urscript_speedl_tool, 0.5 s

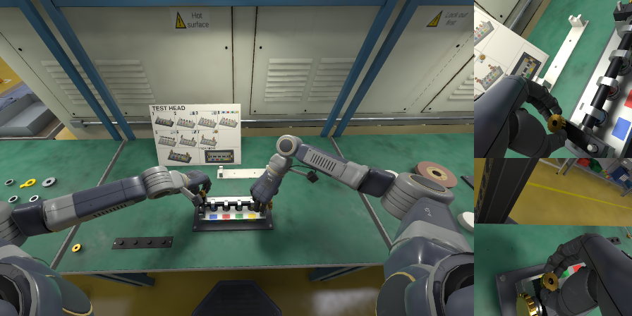R 99 588 285, 0 100 0, -67 0 -75, 19, tips 14 30 124, 24 63 125, 7 64 124, -10 40 61, -21 40 55. L -133 589 334, -1 100 -1, -53 -1 -85, 18, tips 16 -30 123, 23 -64 124, 6 -63 125, -10 -40 63, -21 -39 57. Base. Camera 709, 0 75 66, 100 0 0

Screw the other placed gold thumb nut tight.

speedl(in_tool([0.000, -0.002, 0.000, 0.02, 0.00, 1.07]), a=5) # right
rq_move(245) # right
set_thumb([0.000, 0.003, 0.000]) # right
set_index([-0.001, -0.001, 0.000]) # right
set_middle([-0.001, -0.001, 0.000]) # right
set_ring([0.001, 0.002, -0.006]) # right
set_little([0.000, 0.002, -0.007]) # right
speedl(in_tool([-0.002, -0.002, 0.001, -0.02, -0.01, 1.04]), a=5) # left
rq_move(248) # left
set_thumb([-0.003, 0.011, 0.003]) # left
set_index([0.000, -0.002, 0.000]) # left
set_middle([0.000, -0.004, 0.001]) # left
set_ring([0.000, -0.002, -0.009]) # left
set_little([-0.001, -0.001, -0.006]) # left
set_base([0.000, 0.000, 0.000])
